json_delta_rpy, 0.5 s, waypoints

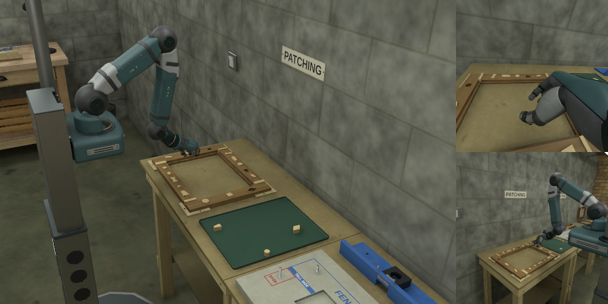R 456 73 143, 27 46 -84, 87 -50 0, 18, tips 15 24 124, 15 70 126, 6 43 74. Base. Camera -216 -1594 1073, 41 79 -46, 89 -45 0

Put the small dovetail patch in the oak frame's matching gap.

{"arm": {"position": {"x": 11.4, "y": -140.5, "z": -28.1}, "rotation": {"roll": 1.0, "pitch": -0.8, "yaw": -20.8}, "grip": 0.13, "thumb": {"thumb_x": 0.2, "thumb_y": 4.2, "thumb_z": -0.7}, "index": {"index_x": 0.3, "index_y": -4.9, "index_z": -0.9}, "middle": {"middle_x": 0.0, "middle_y": 0.0, "middle_z": -1.6}}}
